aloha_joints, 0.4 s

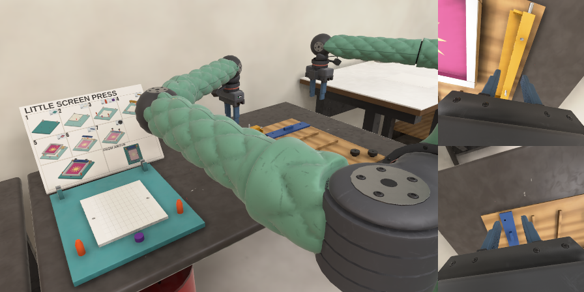R joints 94 54 -91 83 92 -92 -65, 885 -443 890, 0 0 -100, -100 -8 0, 44. L joints 91 13 -91 67 91 -89 -31, 943 -53 850, -1 0 -100, 100 9 -1, 44. Torso joints 512. Base. Camera -89 522 1322, 80 -40 -45, -47 -88 -5
[1.588, 0.231, -1.587, 1.163, 1.594, -1.561, -0.545, 0.40, 1.644, 0.934, -1.590, 1.455, 1.601, -1.602, -1.128, 0.40, 0.512, 0.000, 0.000, 0.000]

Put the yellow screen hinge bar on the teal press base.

[1.577, 0.209, -1.595, 1.128, 1.579, -1.541, -0.575, 0.40, 1.646, 0.934, -1.590, 1.457, 1.602, -1.606, -1.126, 0.40, 0.509, 0.000, 0.000, 0.000]
